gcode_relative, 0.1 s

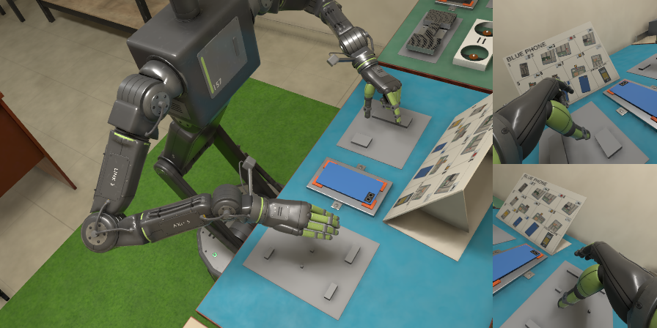R 438 -181 103, 28 41 -87, 91 19 38, 96, tips 15 -12 123, 21 101 126, 4 106 125, -12 107 121, -28 104 102. L 442 192 103, 27 -40 -87, -91 19 -37, 61, tips 15 5 124, 15 -99 125, 6 -44 74, -10 -40 66, -21 -39 60. Base. Camera 750 -620 1010, -47 43 -77, 81 56 -18

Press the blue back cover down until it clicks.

M2
